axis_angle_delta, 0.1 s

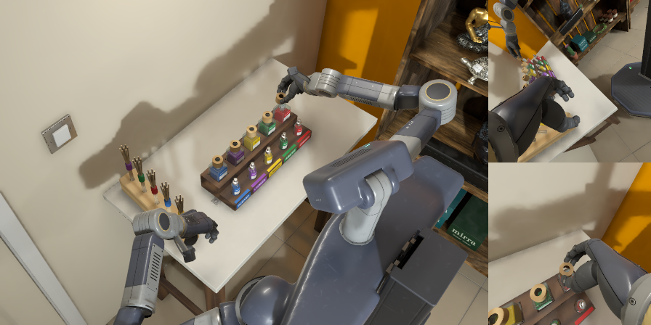R 541 -458 168, 39 32 -86, 64 -77 0, 26, tips 14 26 124, 24 67 125, 7 67 125, -10 43 56, -22 42 51. L 383 99 143, 0 0 -100, 18 98 0, 41, tips 15 -19 124, 24 -75 125, 6 -75 125, -10 -41 66, -21 -39 60. Base. Camera -114 533 1382, 38 -46 -80, -76 -65 1

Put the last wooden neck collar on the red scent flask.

right position: -0.6 -0.8 -0.7; rotation: -0.28 0.94 0.18 0.3; gripper: 1.0; thumb: 0.1 1.1 -0.2; index: -0.1 -0.6 -0.1; middle: 0.0 -0.5 -0.2; ring: 0.0 -0.1 0.0; little: 0.0 0.0 0.0
left position: 0.0 0.0 0.0; gripper: 4.1; thumb: 0.0 0.0 0.0; index: -0.1 0.1 0.0; ring: 0.0 0.0 0.0; little: 0.0 0.0 0.0
base: 0.0 0.0 0.0
